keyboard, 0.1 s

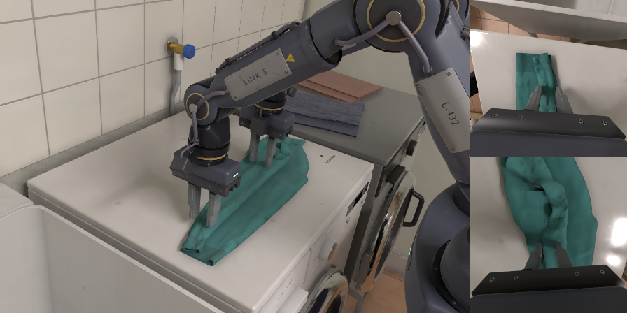R 107 488 895, 0 100 0, 86 0 -51, 28. L -11 486 659, 0 100 0, -86 0 52, 28. Base. Camera 525, 5 48 88, 100 -10 0

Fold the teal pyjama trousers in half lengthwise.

R> f3 w1 L> a1 f4 w1
